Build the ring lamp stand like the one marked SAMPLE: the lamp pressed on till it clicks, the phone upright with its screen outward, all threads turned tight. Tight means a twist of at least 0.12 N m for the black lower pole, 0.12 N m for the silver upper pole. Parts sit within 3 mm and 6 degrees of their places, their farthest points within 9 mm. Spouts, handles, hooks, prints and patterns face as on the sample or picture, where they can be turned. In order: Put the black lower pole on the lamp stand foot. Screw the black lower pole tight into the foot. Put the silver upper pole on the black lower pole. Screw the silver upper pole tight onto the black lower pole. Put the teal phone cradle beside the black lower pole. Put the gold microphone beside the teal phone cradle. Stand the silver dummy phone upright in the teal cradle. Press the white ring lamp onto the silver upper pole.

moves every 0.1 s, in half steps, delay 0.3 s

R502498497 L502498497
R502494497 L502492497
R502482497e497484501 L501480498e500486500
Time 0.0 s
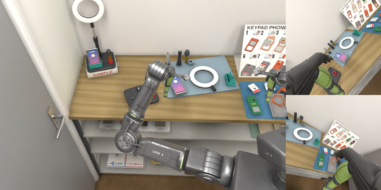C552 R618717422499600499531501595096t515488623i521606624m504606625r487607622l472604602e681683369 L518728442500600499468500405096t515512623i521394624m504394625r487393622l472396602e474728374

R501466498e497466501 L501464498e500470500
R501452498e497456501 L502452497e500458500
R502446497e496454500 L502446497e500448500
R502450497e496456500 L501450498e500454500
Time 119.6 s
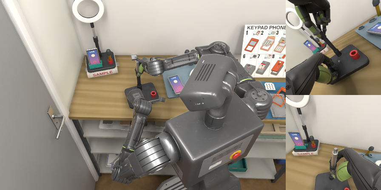C552 R480747482449585514526500596016t507535622i525563625m507569627r490542557l478542551e570708470 L479779459491595528531530410001t516460623i524444625m506444625r490460566l478461560e465775361

R506498499 Lt497524504
hold
Rt508523491i497487495m500478490
Rt498518492i497490496
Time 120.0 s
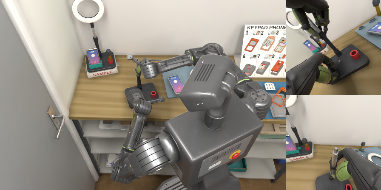C552 R480747482451585520538500592016t512534623i525562625m506569627r490543556l478542551e567709469 L479779459491595528531530410002t516460623i524444625m506444625r490460566l478461560e465775361

Rt498511496i498494498m500488496 Lt497523504
Rt500502500i500499500m499498500
Rt501498500i501502500m499502500
Rt500497500i501504500m499504500
Rt498490500i500508499m500507499r500499501l500499501
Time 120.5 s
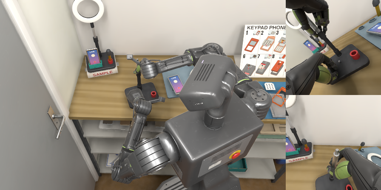C552 R480747483452585521539499592009t525538623i523558624m506566625r490543556l478542551e566709468 L479779459491595528531530410002t516461623i524444625m506444625r490460566l478461560e465775361

Rt493481501i499514500m500512499r500497503l500500503
Rt491481501i499514500m501509500r500500505l500499504
Rt492489501i499511500m501502500r500499504l501498506
Ri500502500r500500507
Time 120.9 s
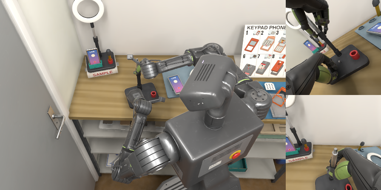C552 R480747482452585521540500592023t525532623i525567625m505572625r490542556l478542551e567709468 L479779459491595528531530410001t515460623i524444625m506444625r490460566l478461560e465775361

Rr500499505l500499502 Lt498525504
R503498499t499500500r500500504l500500502 L499526497
R515490495i500499501r500500502 L500514496
R528478490498502499500t499500500 L500496496
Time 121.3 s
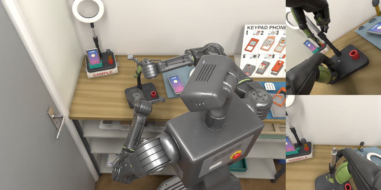C552 R481747482452585520539500592046t516517624i524578625m506577625r490540563l479540557e567709468 L480779459491595528531530410001t515460623i524444625m506444625r490460566l478461560e465775361

R538472486499502497500 L500472496
R545466482500506493500t499501500i500499500l501499501e519476507 L498456489
R560464481496514483500t500507499i499496499m500496499r500500499l501499500e512466503 L488452482504506500500t500501500e493492510
R571466486494520477500t500501500i500498500m500499500r499500500l501500501e511448502 L467462474506512502500t501484498e457484475
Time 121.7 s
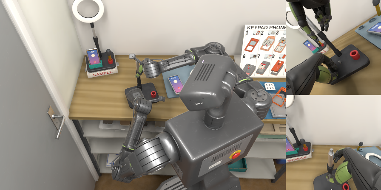C552 R484744481452586520540501592045t515517624i524577626m506577625r490540566l478540559e570707470 L479778460491596526531528409011t515470626i524444625m506444625r490460566l478461560e465774363

R584468492494524472500t501508499i499495499m500496499r500500499l500500499e519424500 L439470458507516500500t502481497
R594470494494528472500t500500501i500499500m500500501r500500501l500500501e524414496 L419472448510518499500t501485497
R600474496494530472500t500508499i500496499m500496499r500500499l500500499e529416492 L415476443510520499500
R606478497495530475500t500499500i500500501m500500501r500500501l500500501e538416489 L415476443509520501500
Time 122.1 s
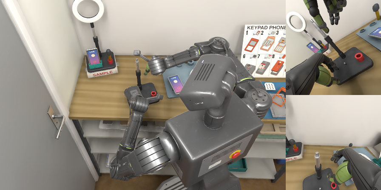C552 R498738478466591522549497587039t515521624i524574625m506574625r490540566l479539559e574696470 L474769455492595529525530408015t514474626i524444625m506444625r490460566l478461560e456771357

R612482501495532478500t500498500m500499500e545422486 L415474443508520503500t500499500
R614488504496532481500e549432484 L417472444508520503500
R613494506496532483500e553444484 L420470446506518502500
R613498509495532485500e555446481 L427470451504516500500e466414421
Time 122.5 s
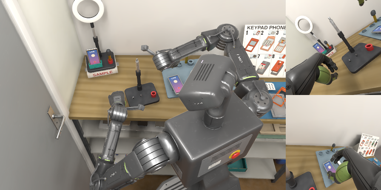C552 R520733477488596524565489575032t515525624i523571625m506572625r490540566l478539559e582678468 L455764444497593536512537408005t515463624i524444625m506444625r490460566l478461560e441759334

R615504510496534488500e556446476 L439472458504514500500
R614510512495534492500e556450472 L454478468504512500500
R613516513495534497500e560466477 L473486480
R612522515496532500500e570492488 L486492489502504501500
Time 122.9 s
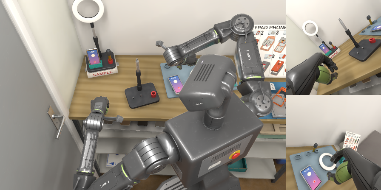C552 R544732479505597522579483559036t515521624i523572626m506572625r490540567l478539560e594667464 L438758433501591541500541409004t515463624i524444625m506444625r490460566l478461560e433741317

R610528518494532501500 L496494495
R607536522493532503500 L499498497
R605542522492534505500
R600550522492532509500
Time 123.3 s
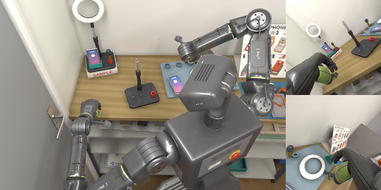C552 R568736482511598517591483538036t515521624i523572626m506572625r490540567l478539560e610664461 L432756429502590543495543410004t515463624i524444625m506444625r490460566l478461560e432736313

R596556524491532511500
R585560524490530512500
R565558521491526513500e556558491
R544550517493520510500e541558496
